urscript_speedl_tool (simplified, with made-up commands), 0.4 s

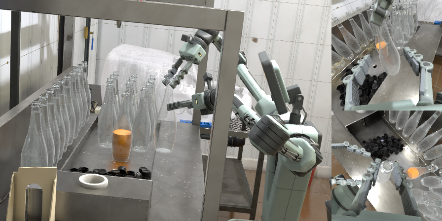R 52 348 1800, -51 77 -39, -61 0 79, 32. L 93 422 1743, -57 37 73, 79 0 61, 82. Camera 1494, 2 25 97, 100 -9 0

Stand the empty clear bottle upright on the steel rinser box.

right: speedl(in_tool([0.000, 0.000, 0.000, 0.00, 0.00, 0.00]), a=5)
right: rq_move(188)
left: speedl(in_tool([0.048, -0.001, 0.122, 0.00, 0.00, 0.00]), a=5)
left: rq_move(75)
